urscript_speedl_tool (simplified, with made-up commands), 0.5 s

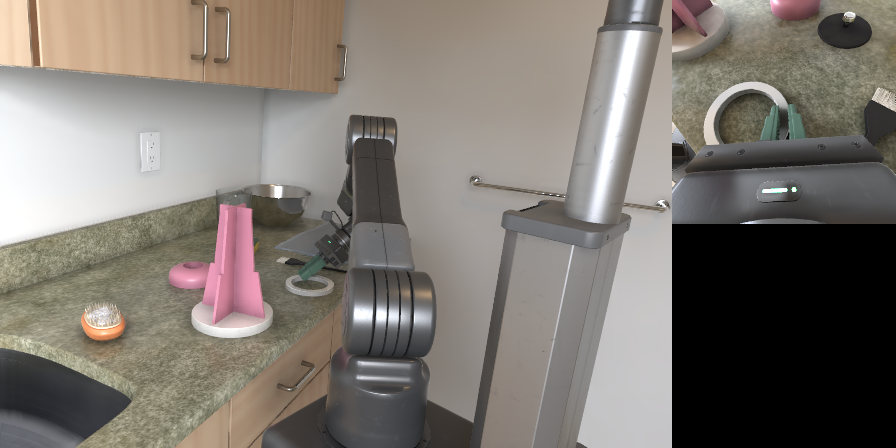R -49 464 1252, -71 64 -28, -36 0 93, 11. Base. Camera 479, 2 25 97, 100 -8 0

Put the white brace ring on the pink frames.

speedl(in_tool([0.041, -0.003, -0.032, 0.00, 0.00, -0.01]), a=5)
rq_move(255)
set_base([0.000, 0.000, 0.000])
